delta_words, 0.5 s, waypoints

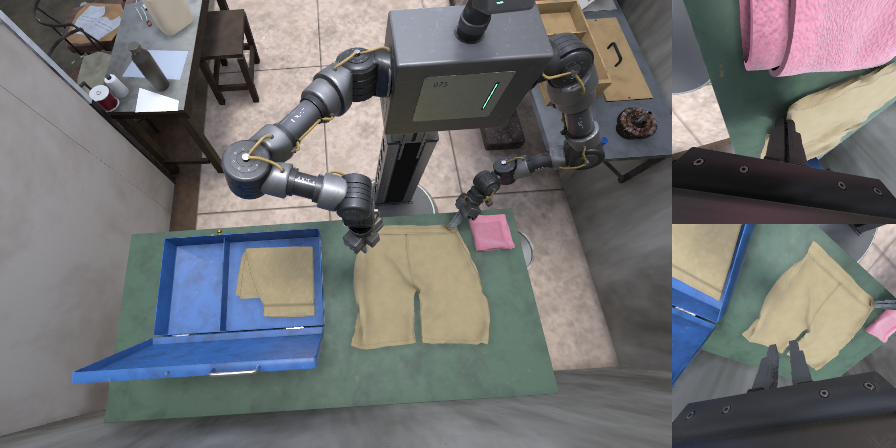R 62 959 273, 15 98 -13, 68 0 73, 16. L 437 1303 458, -41 77 -50, 5 -52 -85, 2. Base. Camera 1333, -3 94 34, 100 3 0

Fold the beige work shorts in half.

R left 1 down 11 tipaway 0 L right 1 up 1 tipaway 0 close 2
